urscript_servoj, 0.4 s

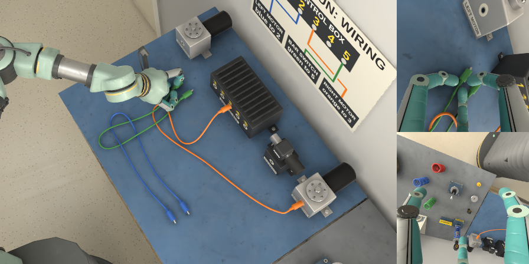R joints 128 46 -94 90 -122 148 79, 450 -285 283, 0 0 -100, 0 100 0, 142, tips 0 -82 147, 71 41 147, -71 41 147. L joints 100 68 -109 104 -141 67 44, 588 441 12, 60 14 -79, 77 17 61, 18, tips 0 17 133, 15 -9 132, -14 -9 133. Torso joints 209. Base. Camera 403 -162 1256, 14 34 -93, 92 -39 0
servoj([2.2270, 0.8002, -1.6358, 1.5722, -2.1367, 2.5754, 1.3809]) # right
rq_move(0) # right
set_thumb([0.000, -0.082, 0.147]) # right
set_index([0.071, 0.041, 0.147]) # right
set_middle([-0.071, 0.041, 0.147]) # right
servoj([1.7414, 1.1813, -1.9074, 1.8210, -2.4566, 1.1646, 0.7618]) # left
rq_move(222) # left
set_thumb([0.000, 0.017, 0.133]) # left
set_index([0.015, -0.009, 0.132]) # left
set_middle([-0.014, -0.009, 0.133]) # left
set_torso([0.209])
set_base([0.000, 0.000, 0.0000])

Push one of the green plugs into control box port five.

servoj([2.2266, 0.7993, -1.6363, 1.5708, -2.1367, 2.5753, 1.3801]) # right
servoj([1.7242, 1.1783, -1.9064, 1.8139, -2.4657, 1.1489, 0.7746]) # left
rq_move(248) # left
set_thumb([0.000, 0.011, 0.133]) # left
set_index([0.009, -0.005, 0.132]) # left
set_middle([-0.008, -0.004, 0.133]) # left
set_base([0.000, 0.000, -0.0001])
